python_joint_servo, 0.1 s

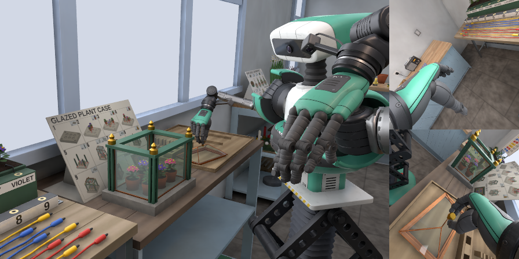R joints 131 132 -112 101 104 -93 -76, 226 -544 88, 0 0 -100, 61 79 0, 17, tips 15 30 124, 24 63 126, 6 62 126, -10 40 66, -22 39 60. L joints 72 125 -35 121 102 -81 30, 299 485 372, 0 1 -100, -91 -42 0, 96, tips 15 12 123, 21 -106 124, 4 -106 125, -13 -107 122, -28 -104 102. Torso joints 287. Base. Camera 562 937 550, -19 -95 -26, -98 18 5
right.servo_j([2.291, 2.299, -1.959, 1.761, 1.818, -1.616, -1.331])
right.gripper.move(0.017)
right.move_thumb(0.015, 0.030, 0.124)
right.move_index(0.024, 0.063, 0.126)
right.move_middle(0.006, 0.062, 0.126)
right.move_ring(-0.010, 0.040, 0.066)
right.move_little(-0.022, 0.039, 0.060)
left.servo_j([1.260, 2.183, -0.619, 2.105, 1.775, -1.408, 0.529])
left.gripper.move(0.096)
left.move_thumb(0.015, 0.012, 0.123)
left.move_index(0.021, -0.106, 0.124)
left.move_middle(0.004, -0.106, 0.125)
left.move_ring(-0.013, -0.107, 0.122)
left.move_little(-0.028, -0.104, 0.102)
torso.move(0.287)
base.move(0.000, 0.000, 0.000)

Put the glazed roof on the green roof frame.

right.gripper.move(0.000)
right.move_thumb(0.016, 0.039, 0.122)
right.move_index(0.023, 0.058, 0.124)
right.move_middle(0.006, 0.058, 0.124)
right.move_ring(-0.010, 0.040, 0.063)
right.move_little(-0.021, 0.040, 0.058)
